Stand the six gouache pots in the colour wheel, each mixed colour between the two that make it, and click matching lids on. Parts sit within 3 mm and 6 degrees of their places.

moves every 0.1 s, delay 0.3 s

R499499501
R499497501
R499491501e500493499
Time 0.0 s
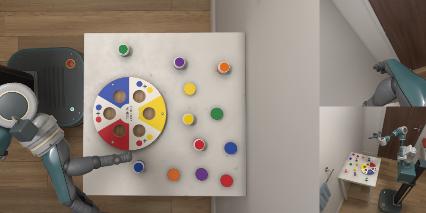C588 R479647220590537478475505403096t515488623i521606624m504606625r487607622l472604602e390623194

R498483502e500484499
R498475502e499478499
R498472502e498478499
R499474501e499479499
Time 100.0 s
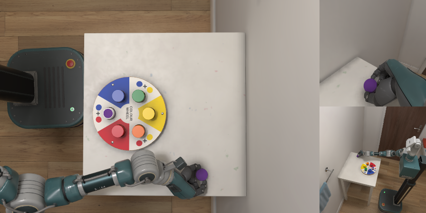C588 R526762205559577523535501406021t515521624i515570625m506544574r490541565l479539559e407720199

R495474504500499499500t500505500m500500497l500500498e498491489
R486469510500496499500i500495499m500500497r500500497l500500498
R474468517500492500500m500500497r500501498l500501498
R463475524501489500500t501506499l500501499
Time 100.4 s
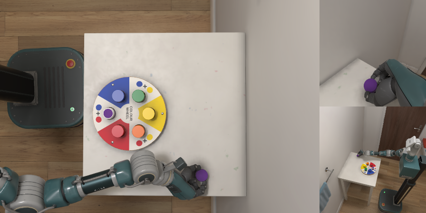C588 R525758206559577523535501407021t515521624i515569625m506544570r490540562l479540556e407720198

R457484528501487500500i501494499
R454493530501485500500t501508498i501493499r499501499l500500499e468489475
R454497531500485500500t500509498i501492498m500501498r499501498l500501499e469487476
R454499531500485500500t500510498i501490498l500501498e471485478
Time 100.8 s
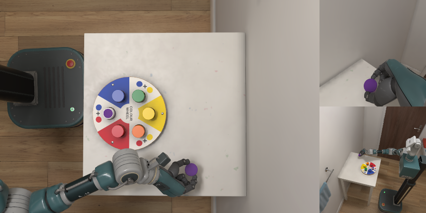C588 R515747213557576530546501411021t515521625i515570625m506544566r490541559l479541554e400716190

R454500531501485500500t501510498i502489498m500501498r500501498
R454500531501485500500t501511498i502489498m500500498r500501498
R454500531501486500500l500500499
R454499531500486500500t501509498i501491498m500500499
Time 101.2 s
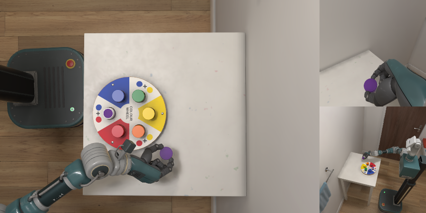C588 R496746225550576541562501422021t515521624i515569625m506545565r490542558l478541552e388712181

R455499531500486500500t501508499i501492499e481480485
R455500530501485500500t501509498i501491498
R456501530501486500500t500508499
R460501527501487500500t500507499i500493498
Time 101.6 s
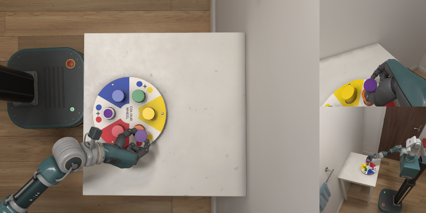C588 R478746238541576550576501435021t515521624i515569625m506545563r490543556l478542551e378706176

R467501523500489500500t500505499i500496499m500500501r500500501l501500501
R476503517500492500500i500496499m500500502r500499502l501499502
R485504511500495501500m500499503
R492504506r500499502
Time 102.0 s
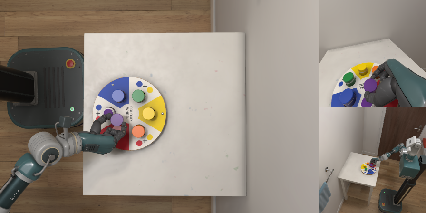C588 R461746249531575558587502450021t515521624i515569625m506545563r490543556l478542551e371700172

R497502503500499500500l500500501
hold
hold
hold
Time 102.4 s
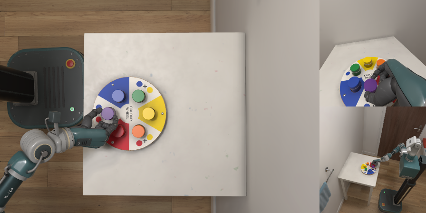C588 R455747253527576560590502456021t515521624i515570625m506544566r490542559l479541553e369699171

hold
R499502501499500500500
R498504501497500501500
R498506501
R499506501
R499507501
R499506501
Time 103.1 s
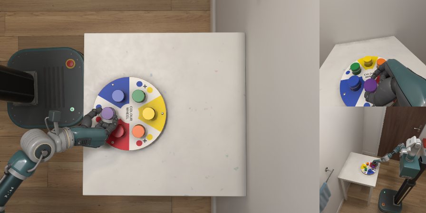C588 R455748253527576559590502456021t515521624i515570625m506544566r490541559l478541553e369700171

hold
hold
hold
R500499501t500502500i501497500
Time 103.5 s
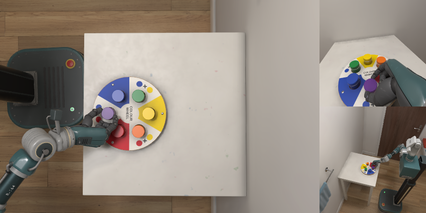C588 R455751253527577558590502456021t515521624i515570625m506544566r490541559l478541553e368702172

Rt501500500i500499500
Rt500499500i500501500
R499499501t500498500i500502500
R499498501t500498500i500503500
R500496501t500497500i500503500
R500491501i500505500m500500502r500500502l500500502
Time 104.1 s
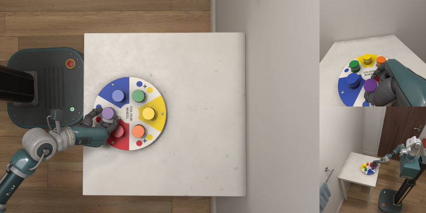C588 R455751253526577558590502456022t516520624i515570625m506544566r490541559l478541553e368702172

R500486501m500500505l501498503
R499484501i500503500m500500506e505486492
R499485501m500500505r500500502l501499504
R499491501i500501500m500500504r500500502l500500503
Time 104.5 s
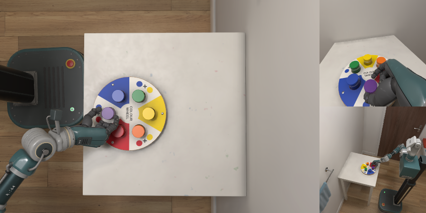C588 R455749253526577558590502456027t515517624i515574625m506544566r490541559l478541554e369701172

Rr500500502
Rr500500502
Rr500500502
hold
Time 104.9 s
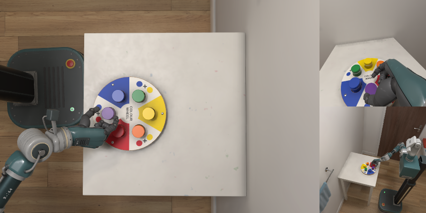C588 R455744253527577558590502456029t515516624i515577625m506544573r490541562l479539558e370697170

Rr500499501
Rt500503500i500497500r500499501
R501499503t500505500i500495500r500499501
R502498505499501500500i500495500l500500501
R504497509499502500500t499504500i500495500
R505497512499503500500t500504500i500495500
R507497515498504500500i500495500
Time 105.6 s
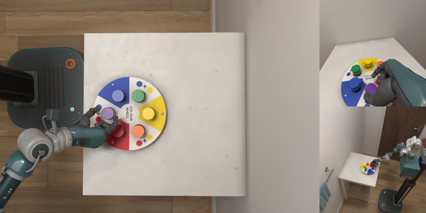C588 R455744253526577558590502456026t515518624i515575625m506544574r490540565l478539559e371698170

R508498517498504501500t500504500i500495500
R508501518498504501500t500504500i500495500
R508504517498504501500t500504500i500495500
R507505516498504500500t500504500i500495500
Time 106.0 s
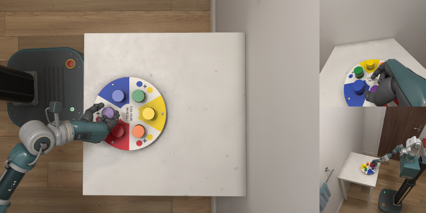C588 R457743257529578555588501453018t515523624i515569625m507544574r490540566l478539560e373706175

R506505514498503500500t500504500i501495500
R504504511498502500500t500504500i501495500
R503504507499502501500t500504500i501495500
R501507504t499504500i500495500
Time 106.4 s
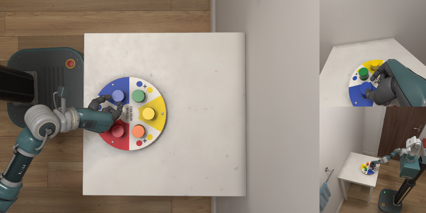C588 R461744263530580552585501448011t515527624i515564626m507544574r490540566l478539560e378718184

R500512502t499504500i500495500
R499517501t500504500i500495500e494500499
R498519501t500504500i501494500e494500499
R498519501t499505500
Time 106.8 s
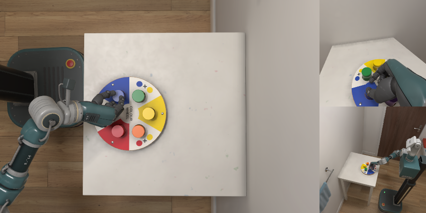C588 R463746266531581550584501446004t515532624i516558626m507544574r490540566l478539560e380722189

R498518502499500502500t497505500
Rt497505500
Rt496506499
Rt496503499i499495499
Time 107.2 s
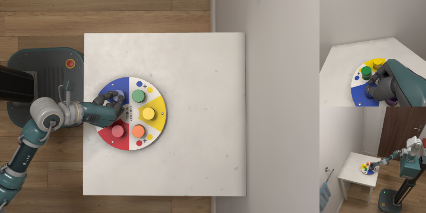C588 R463749266533579551584499446000t518536625i517554626m507544574r490540566l478539560e378722189

R499512502i500496499
R499501502t496500499i499499499
R505493502499501503500t496499500i499503500
R516487502501503500500t496499500i499504500
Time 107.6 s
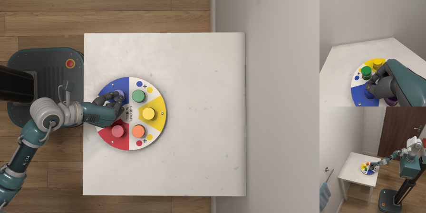C588 R463749266534579551584499446000t519539625i517553626m507544574r490540566l478539560e378722188

R528487500503505498500i499505500
R536495499504506497500i499505500e518505511
R532504499504505497500i499505500
R518511500i500505500
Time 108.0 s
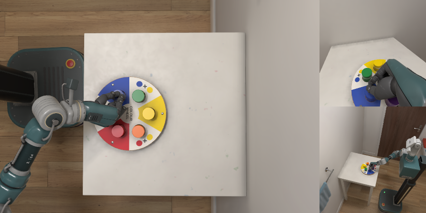C588 R466747266533580550583501444000t516537625i517551625m507544574r490540566l478539560e381723190

R504517501i500505500
R499522501i500505500
R498524501i499504500
R499523501t496499500i499505500
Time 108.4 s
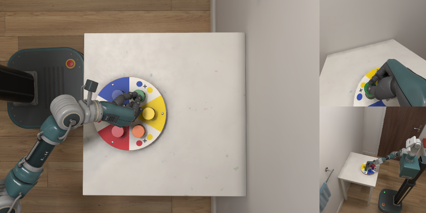C588 R478747266538577551579501439000t515537625i517552626m506544574r490540566l478539560e386726194

R499514502t494499500i498507499
R499501502498501504500t493499500i498508499e505499499
R502492497498502504500t492499500i497511499
R508486486497503503500i498510500
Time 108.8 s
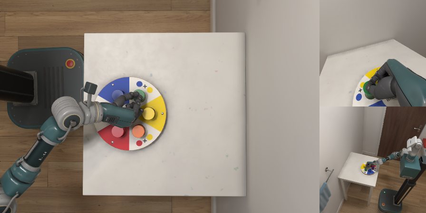C588 R478749265541574553579499439000t520538624i518551625m506544574r490540566l478539560e384726195

R514486475497504503500i499502501
R517494469496505503500t501500500i500496501
R515503473496504503500t503500500
R509510485e501494494
